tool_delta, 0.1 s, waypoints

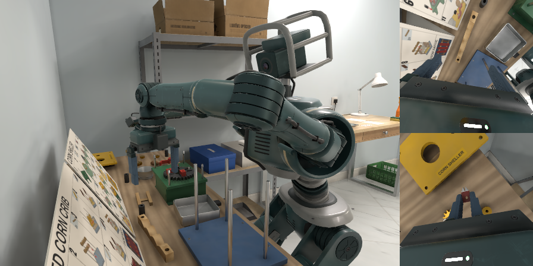R -385 384 1346, -49 87 2, 5 1 100, 17. L -122 253 643, 0 100 1, 76 0 64, 110. Base. Camera 455, 0 22 98, 100 2 0

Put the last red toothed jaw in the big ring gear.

R531437440500500500483 L500500500 B500500500
